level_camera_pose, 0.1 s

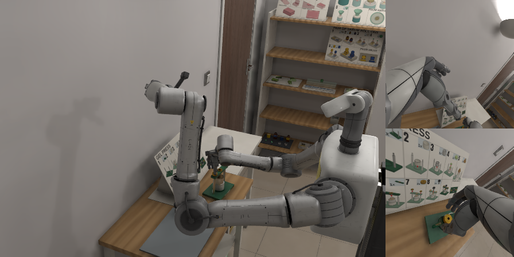R 131 1077 1716, 0 100 0, -26 0 97, 42, tips 14 22 134, 26 80 136, 7 80 135, -11 43 71. L -63 485 1257, 39 45 80, 85 16 -50, 104, tips 9 10 133, 25 -112 135, 7 -113 135, -11 -113 131. Base. Camera 1252, 1 44 90, 100 -3 0
R533769679500600500474500597042t500500500i500500500m500500500r500500500 L484621564539545580585516450104t500500500i500500500m500500500r500500500 B500500500

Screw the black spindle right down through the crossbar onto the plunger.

R528770674500600500460500592057t498493500i500507500m500507500r500500499
